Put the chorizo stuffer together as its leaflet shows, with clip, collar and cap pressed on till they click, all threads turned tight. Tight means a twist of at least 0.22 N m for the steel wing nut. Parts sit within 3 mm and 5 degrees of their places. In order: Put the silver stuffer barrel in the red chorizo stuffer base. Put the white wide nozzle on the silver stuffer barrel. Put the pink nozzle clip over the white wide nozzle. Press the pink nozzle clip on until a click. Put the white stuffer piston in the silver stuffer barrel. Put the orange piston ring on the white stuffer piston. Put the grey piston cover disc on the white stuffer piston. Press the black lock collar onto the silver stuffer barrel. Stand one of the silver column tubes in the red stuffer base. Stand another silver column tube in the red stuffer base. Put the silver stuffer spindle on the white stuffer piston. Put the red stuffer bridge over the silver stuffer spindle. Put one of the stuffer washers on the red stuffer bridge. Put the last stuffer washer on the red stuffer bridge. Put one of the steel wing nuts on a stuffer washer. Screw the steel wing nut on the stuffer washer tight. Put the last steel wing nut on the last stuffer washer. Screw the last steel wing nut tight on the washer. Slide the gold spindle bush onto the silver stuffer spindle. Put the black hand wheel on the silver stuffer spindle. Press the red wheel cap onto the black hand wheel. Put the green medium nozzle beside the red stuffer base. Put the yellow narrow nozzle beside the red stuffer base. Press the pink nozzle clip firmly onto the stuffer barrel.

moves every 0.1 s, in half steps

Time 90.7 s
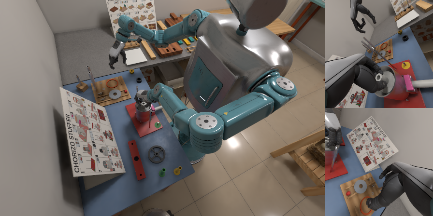C556 R449655423500600500436500423041t515507621i516581615m506544574e512644479 L490674371498600500585502447020t515470624i522436625m504435625e539597296

R461562507500498500500t501509486i501491492 Lt500508500i500492500m500493500
R461562505t501510491i501490498
R463562505500498502500t500510497i501489500
R463562505t501510499i501495500 L500496500
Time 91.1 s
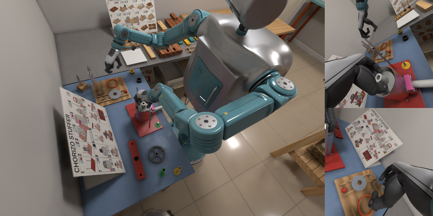C556 R441669424500600500438500422021t517520607i517568608m506544574e512645477 L490674371498600500585502447034t515478624i522428625m504428625e539597296

R461562505500498502500t501509499i501495500 L500478498
R461562507t501507500 L500456494i499500500
R463562507502498500500t499497499i500496499 L506434476500496500500e514446477
R463560505t499502498i501491496m500500498 L515420459500494500500e527434462
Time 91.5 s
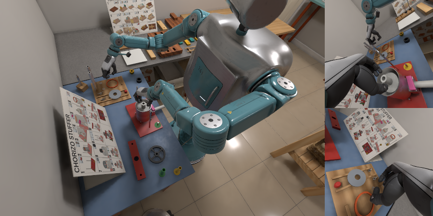C556 R433682426500600500439500421010t517528606i518563608m506544574e510646473 L490665369498600500585502448035t515478624i521428625m504428625e540591294

R463560505500498502500t500501500i499500500m500500501 L520412445500492500500e540432451
R465558505500498502500i500503501m500500501 L521412437500490498500e548432452
R472548504t501500500i500502501 L521414436500490498500e556434448
R480538504t501501500i500502501 L523414434500490500500e564440451
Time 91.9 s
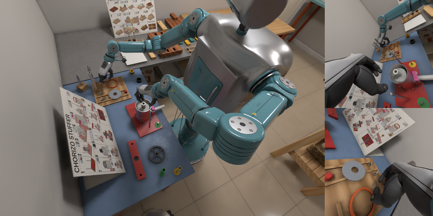C556 R426694427500600500440500420009t517529606i518563607m506544574e506646467 L495647356498600501589502454035t515478624i521428625m504428625e550577283

R488530503500498502500t500501500 L528424424500488498500e572452450
R492520501 L529436414500486498500e580462448
R498514500 L532458406498484498500
R500512500 L536480399498484498500
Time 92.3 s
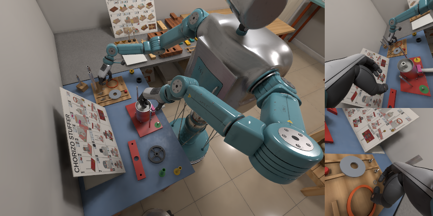C556 R424699427500600500441500420008t518530606i518564608m506544574e505646464 L501634339498600500593502463035t515478624i521428625m504428625e567569272

R500510500 L537492395500484498500
R500506500 L537498395500482498500
L537500395500482498500e595514466
L537500395498484498500
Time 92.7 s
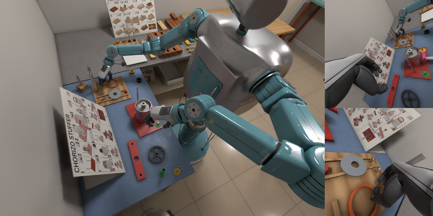C556 R424700427499600500441500420008t518530606i518564608m506544574e505646464 L508633320499600501596501473035t515478624i521428625m504428625e587573263

R500500500 L537500395498484500500
L537502395500482498500
L537504395500482498500
L534504396498484498500
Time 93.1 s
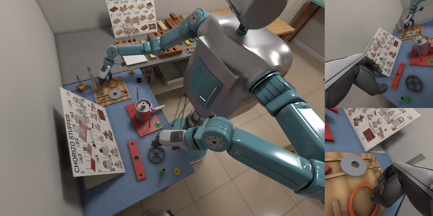C556 R424700427499600500441500420008t518530606i518564608m506544574e505646464 L516633295499600501599501487035t515478624i521428625m504428625e606580259

L534506398498484498500
L532506404500484498500
L526504424500488500500
L518502447498492500500
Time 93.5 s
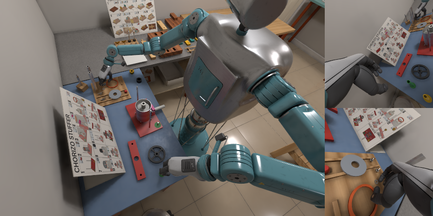C556 R424700427499600500441500420008t518530606i518564608m506544574e505646464 L523634276500600501600500497035t515478624i521428625m504428625e618586260

L510502475
L503500492
L500500500500498500500
hold
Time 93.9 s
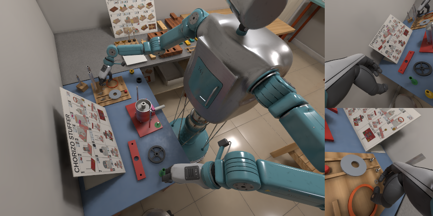C556 R424700427499600500441500420008t518530606i518564608m506544574e505646464 L524634272500600500600500499035t515478624i521428625m504428625e620587260

hold
hold
R500502500
R500506500
R500510500
